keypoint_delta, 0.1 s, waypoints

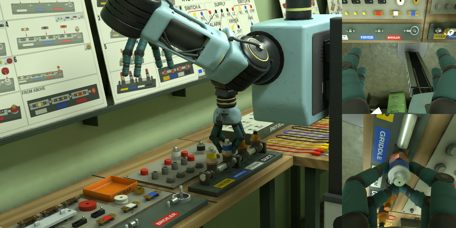R 152 513 1695, 3 100 8, -93 0 36, 24, tips 19 -19 131, 19 21 131, -19 5 126, -19 -5 126. L -67 209 1403, 0 100 0, 60 0 80, 112, tips 19 66 131, 19 -66 131, -19 -66 131, -19 66 131. Base. Camera 597, -1 23 97, 100 5 0

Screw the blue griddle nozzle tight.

R502499498485501484533501500t500522491i500466483m500484490r500516491 L500500500500500501500500501 B500500500
